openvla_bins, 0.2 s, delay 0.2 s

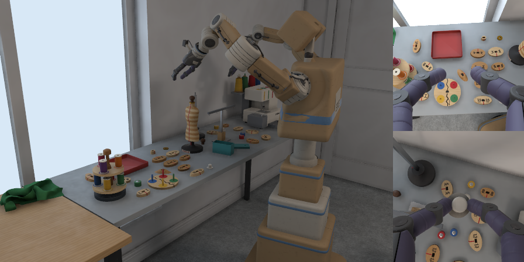R 210 -350 2260, -48 74 48, 45 -26 86, 14, tips 0 -14 146, 0 17 147. L -73 -228 1546, -53 54 66, 66 -22 71, 28, tips 0 22 146, 0 -22 147. Base. Camera 721, 0 -95 -30

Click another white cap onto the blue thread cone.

127 128 127 128 128 128 1 128 128 128 128 128 128 127 129 127 128 128 128 57 128 128 128 128 128 128 121 79 128
